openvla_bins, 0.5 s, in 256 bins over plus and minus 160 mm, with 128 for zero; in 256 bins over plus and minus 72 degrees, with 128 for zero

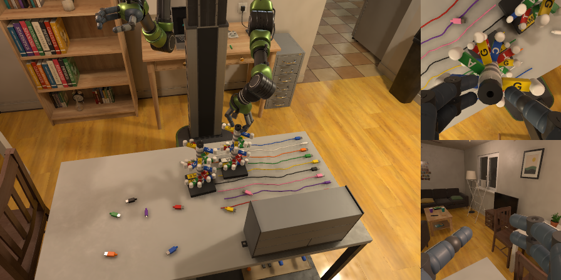R -318 -357 869, -42 66 -62, -90 -41 17, 44, tips 0 -31 146, 12 30 147, -12 30 146. L 116 -59 1165, -2 70 72, -88 -35 32, 31, tips 0 25 146, 12 -23 146, -12 -23 146. Base. Camera 1837, 2 -70 -72

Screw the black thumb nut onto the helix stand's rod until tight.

128 128 128 128 128 128 89 128 128 128 128 128 128 128 128 128 127 127 129 129 81 80 67 128 128 128 128 128 128 128 128 128 128 128 128
